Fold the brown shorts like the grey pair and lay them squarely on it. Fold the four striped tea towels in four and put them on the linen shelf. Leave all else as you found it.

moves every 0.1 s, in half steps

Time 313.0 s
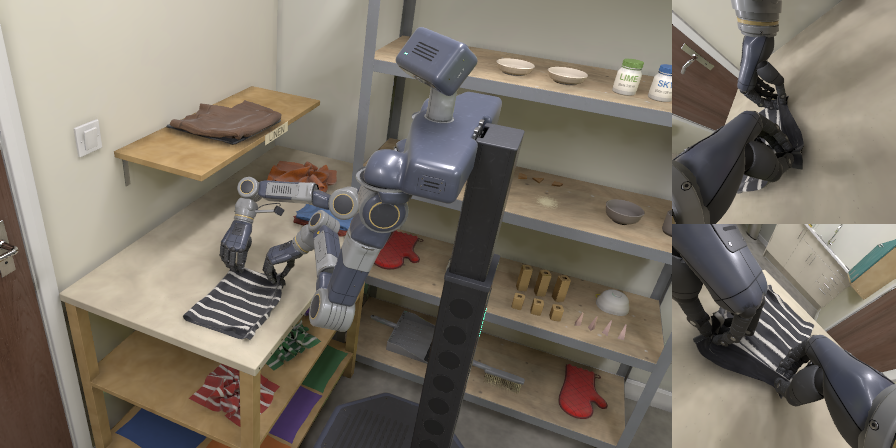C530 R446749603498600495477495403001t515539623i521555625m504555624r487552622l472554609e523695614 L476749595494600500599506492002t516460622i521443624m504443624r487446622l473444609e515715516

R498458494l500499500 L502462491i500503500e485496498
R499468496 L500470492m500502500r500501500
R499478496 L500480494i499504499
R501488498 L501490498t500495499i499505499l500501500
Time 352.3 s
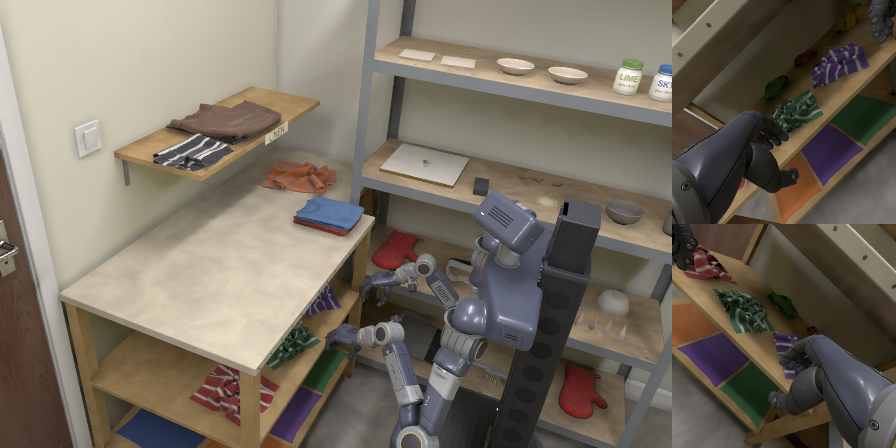C530 R554811651474596503404474513044t515517625i521577626m504577625r487577622l473579609e641824625 L528812587480597515576525441045t514483624i521423625m504423625r487423622l472421609e577808498

hold
hold
B502501501
B510506503
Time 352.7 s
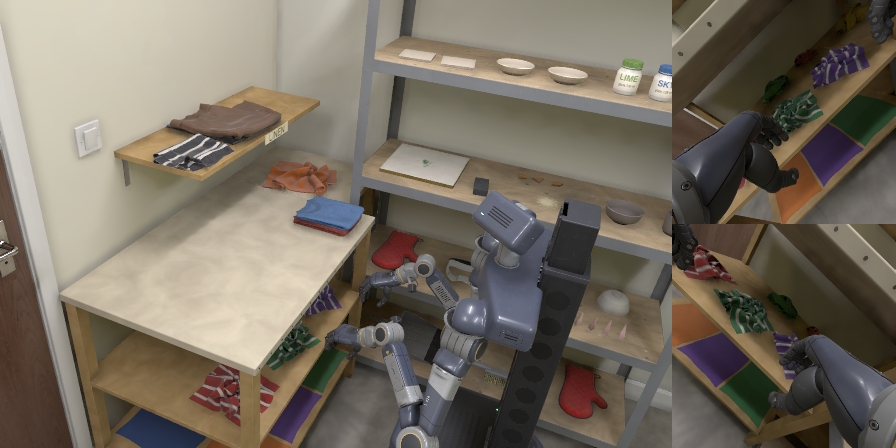C530 R554811651474596503404473513044t515517625i521577626m504577625r487577622l473579609e641824625 L528812587480597515576525441045t514483624i521423625m504423625r487423622l472421609e577808498

B523513506
B536521510
B545526512
B549528513
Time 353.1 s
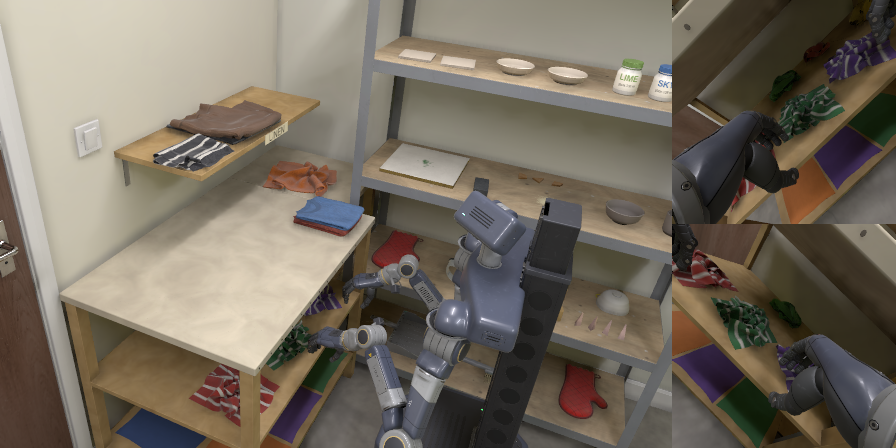C530 R535811646474596503404473510044t515517625i521577626m504577625r487577622l473579609e623824623 L511812581479597515578526443045t514483624i521423625m504423625r487423622l472421609e563808494

B547527513
B542524512
B533520509
B522513506
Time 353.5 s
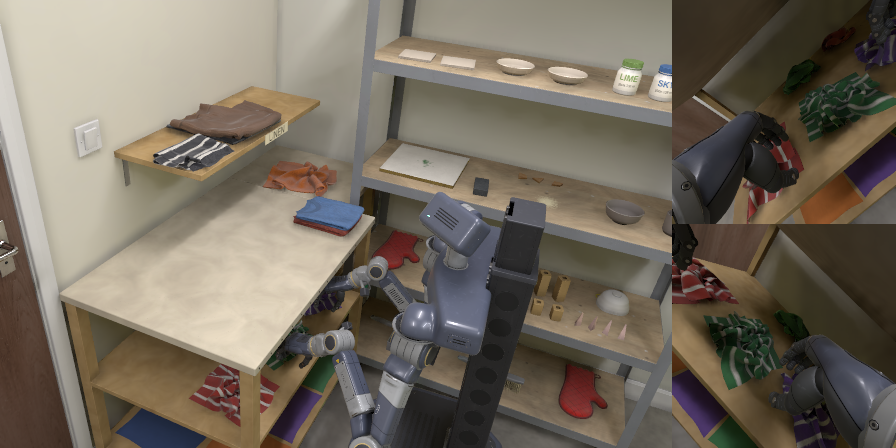C530 R511812639474597502404474507044t515517625i521577626m504577625r487577622l473579609e600824619 L489812573479597514580525445045t514483624i521423625m504423625r487423622l472421609e545808488

hold
hold
hold
hold
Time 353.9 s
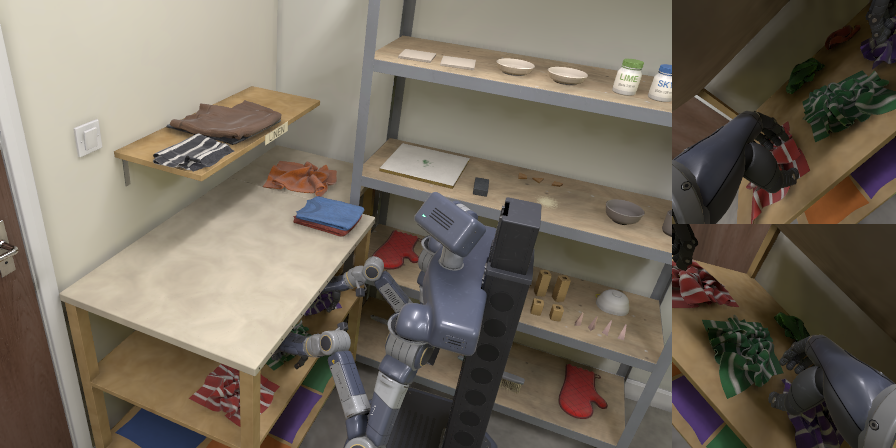C530 R509811639473596502404473506044t515517625i521577626m504577625r487577622l473579609e598824619 L488811573478597514580526446045t514483624i521423625m504423625r487423622l472421609e543808487

hold
hold
hold
hold
